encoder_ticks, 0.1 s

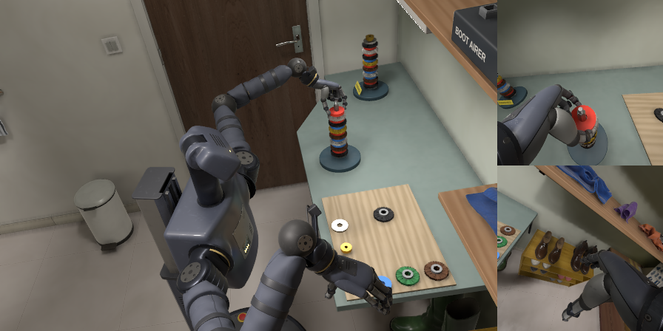R joints 112 60 -62 109 -92 106 -133, 460 -280 387, 0 0 -100, 100 0 0, 96, tips 15 -12 123, 21 106 124, 4 106 125, -13 107 122, -28 104 102. L joints 72 118 -64 87 121 -62 11, 342 648 251, 24 -42 -87, -84 -54 3, 34, tips 15 -12 124, 15 -78 125, 6 -45 63, -10 -43 56, -22 -42 51. Torso joints 605. Camera 511 -873 1256, -28 73 -62, 96 21 -18
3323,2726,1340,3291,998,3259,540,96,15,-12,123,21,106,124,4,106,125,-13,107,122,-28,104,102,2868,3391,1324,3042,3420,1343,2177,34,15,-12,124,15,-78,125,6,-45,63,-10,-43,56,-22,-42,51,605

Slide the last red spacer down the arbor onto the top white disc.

3323,2727,1340,3291,998,3259,540,96,15,-12,123,21,106,124,4,106,125,-13,107,122,-28,104,102,2868,3392,1325,3043,3420,1341,2177,20,15,-16,124,15,-75,125,6,-45,63,-10,-43,55,-21,-42,51,605
